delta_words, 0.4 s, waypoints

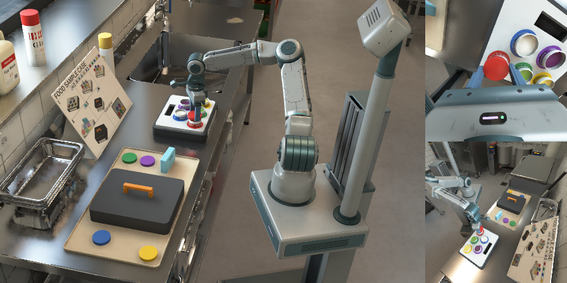R -25 1113 1730, -1 100 0, -31 0 95, 56. Base. Camera 1217, 2 58 81, 100 -4 0

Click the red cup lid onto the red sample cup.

R right 1 down 7 away 8 tipaway 0 close 10 B500500500
